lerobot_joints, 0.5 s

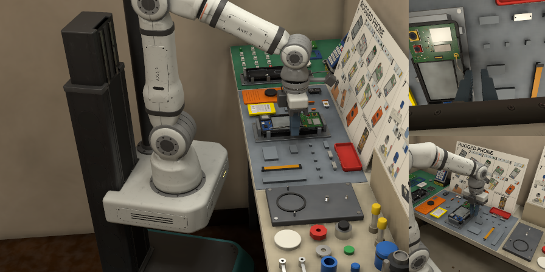R joints -2 -7 123 0 64 -16, 397 9 44, 0 0 -100, 31 -95 0, 13. Torso joints 246. Camera 584 -1363 930, -25 80 -55, 96 26 -6
{"j1.pos": -1.5, "j2.pos": -7.0, "j3.pos": 123.1, "j4.pos": 0.1, "j5.pos": 64.0, "j6.pos": -16.4, "grip.pos": 12, "t1.pos": 246.4}

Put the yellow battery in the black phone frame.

{"j1.pos": -3.1, "j2.pos": -7.3, "j3.pos": 123.4, "j4.pos": 0.0, "j5.pos": 64.0, "j6.pos": -14.8, "grip.pos": 12, "t1.pos": 246.4}
